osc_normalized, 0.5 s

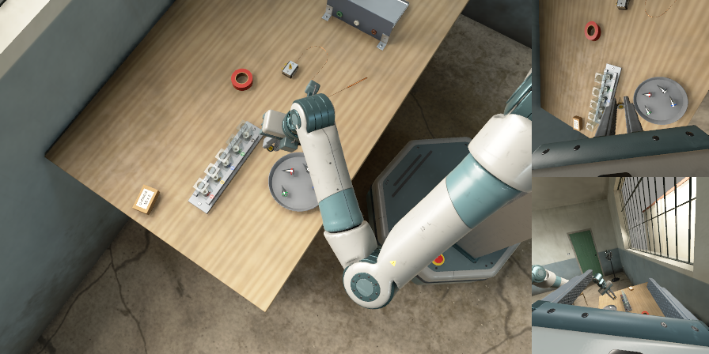R 600 -95 1379, 3 100 -7, 94 -5 -35, 128. L 473 448 950, 34 13 -93, -78 -51 -36, 17. Camera 159 733 2035, 24 -19 -95, -74 -67 -5

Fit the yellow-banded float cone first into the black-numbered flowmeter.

[0.000, 0.000, 0.000, 0.000, 0.000, 0.000, -1.00, 0.235, -0.027, 0.004, 0.254, 0.269, -0.425, 1.00]
